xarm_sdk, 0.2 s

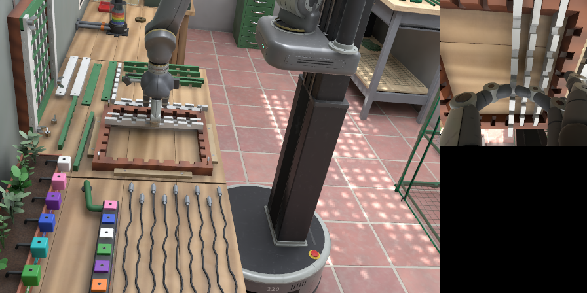R 485 161 837, 0 -2 -100, 0 -100 2, 5, tips 0 -16 158, 30 106 170, 0 12 160, -30 110 169. Base. Camera 512 1468 1600, -16 -83 -54, -99 10 13
arm.set_servo_cartesian([485.1, 161.4, 837.3, 178.6, 0.3, 0.0])
arm.set_gripper_position(26)
arm.move_thumb(0.0, -15.7, 158.0)
arm.move_index(30.3, 105.9, 170.4)
arm.move_middle(0.0, 12.3, 159.8)
arm.move_ring(-30.3, 110.1, 168.8)
base.move(0.0, 0.0, 0.0)

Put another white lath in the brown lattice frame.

arm.set_servo_cartesian([485.3, 170.6, 834.1, 179.0, 0.0, 0.0])
arm.set_gripper_position(0)
arm.move_thumb(0.0, -13.2, 156.7)
arm.move_index(30.3, 106.0, 170.3)
arm.move_middle(0.0, 8.5, 158.6)
arm.move_ring(-30.3, 113.9, 165.9)
